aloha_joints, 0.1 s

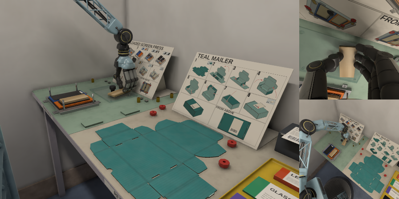R joints 27 76 -38 75 54 47 64, 584 -589 45, 1 0 -100, -81 -58 -1, 31, tips 0 -28 176, 30 26 178, 0 26 178, -30 26 178. Torso joints 688. Base. Camera -603 -370 435, 89 -28 -37, -29 -96 1
[0.467, 1.324, -0.658, 1.312, 0.949, 0.827, 1.113, 0.20, 0.000, -0.028, 0.176, 0.030, 0.026, 0.178, 0.000, 0.026, 0.178, -0.030, 0.026, 0.178, 0.688, 0.000, 0.000, 0.000]

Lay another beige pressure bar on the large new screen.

[0.459, 1.295, -0.666, 1.331, 0.938, 0.837, 1.115, 0.11, 0.000, -0.019, 0.173, 0.030, 0.021, 0.177, 0.000, 0.021, 0.177, -0.030, 0.021, 0.177, 0.688, 0.000, 0.000, 0.000]
